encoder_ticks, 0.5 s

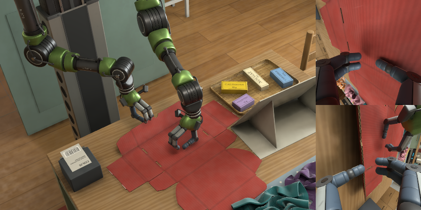R joints -36 -6 97 -2 -87 28, 453 -3 66, 70 10 -70, 70 10 71, 21, tips 0 -16 125, 12 22 131, -12 22 130. L joints -11 26 50 -4 -70 -75, 605 41 19, 12 -60 -79, 5 80 -60, 29, tips 0 24 130, 12 -22 130, -12 -22 130. Torso joints 753. Base. Camera 1532 -592 1293, -63 38 -68, 57 82 -7
1636,1982,3152,2024,1058,2363,21,0,-16,125,12,22,131,-12,22,130,1920,2339,2612,2000,1256,1190,29,0,24,130,12,-22,130,-12,-22,130,753,0,0,2048

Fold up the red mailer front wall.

1700,2121,2980,2027,1089,2349,28,0,-23,131,12,22,131,-12,22,130,1922,2336,2599,2009,1264,1188,41,0,36,134,12,-23,130,-12,-23,130,752,0,0,2048
